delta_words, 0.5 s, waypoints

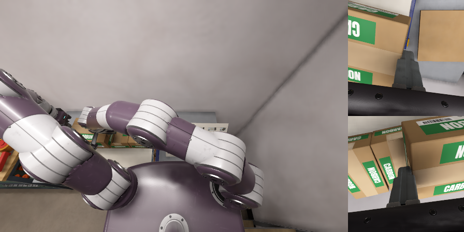R -303 611 295, -16 95 25, -99 -15 -4, 0. L -492 606 302, 4 100 0, -100 4 1, 0. Base. Head 0 58. Camera 1087, 0 85 53, 100 0 0

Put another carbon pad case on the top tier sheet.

R left 6 up 3 tipleft 1 L right 6 down 1 near 2 tipright 1 B415501500 E499500
